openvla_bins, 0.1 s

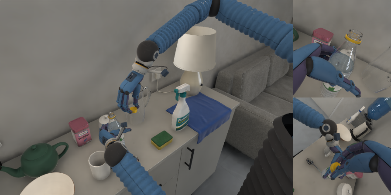R -54 41 803, 2 82 58, -74 40 -54, 27, tips 14 22 145, 23 65 142, 6 63 142, -10 58 137. L -132 145 905, 32 -15 94, 95 13 -30, 74, tips 15 11 143, 23 -79 142, 6 -79 142, -10 -80 137. Camera 1562, -1 -82 -57

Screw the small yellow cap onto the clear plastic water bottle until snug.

124 127 128 127 108 113 26 128 128 128 128 128 128 128 128 128 128 128 128 129 128 128 128 128 129 156 128 128 128 128 129 128 128 129 128 128 126 128
